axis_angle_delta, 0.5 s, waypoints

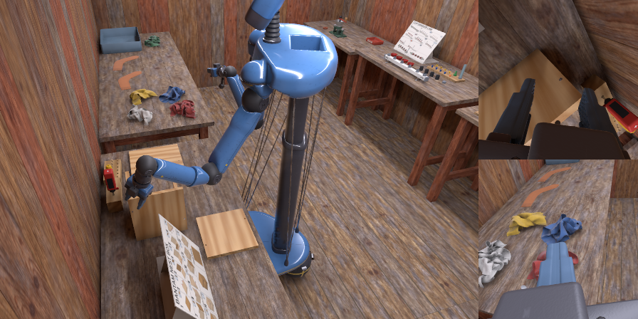R 408 -558 417, 67 -69 -27, -72 -69 0, 0. L 535 534 306, 39 -9 -92, 86 -32 39, 50. Base. Camera 27 1539 1300, 7 -80 -60, -100 -10 2

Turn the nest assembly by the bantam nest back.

right position: 0.0 0.0 0.0
left position: 6.9 -6.1 -1.3; rotation: 0.31 0.20 -0.93 35.7
base: 0.0 0.0 0.0
